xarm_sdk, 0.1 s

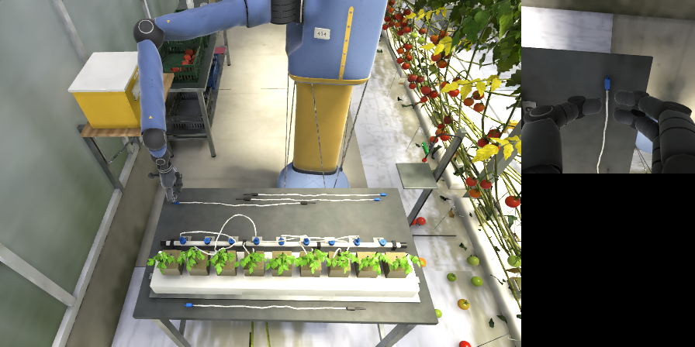R 688 -657 853, 0 0 -100, -99 -13 0, 17, tips 0 -21 159, 15 19 160, -15 19 160. Base. Camera 1507 -83 2056, -63 -13 -77, -15 99 -4
arm.set_servo_cartesian([688.2, -656.9, 852.6, -180.0, 0.1, -82.5])
arm.set_gripper_position(94)
arm.move_thumb(0.0, -20.5, 158.5)
arm.move_index(15.2, 18.6, 160.2)
arm.move_middle(-15.2, 19.1, 160.0)
base.move(0.0, 0.0, 0.0)

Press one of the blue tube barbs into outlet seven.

arm.set_servo_cartesian([686.2, -658.8, 838.4, -179.9, 0.1, -82.6])
arm.set_gripper_position(96)
arm.move_thumb(0.0, -20.7, 158.6)
arm.move_index(15.2, 18.8, 160.4)
arm.move_middle(-15.2, 19.3, 160.1)
base.move(0.1, 0.0, 0.0)
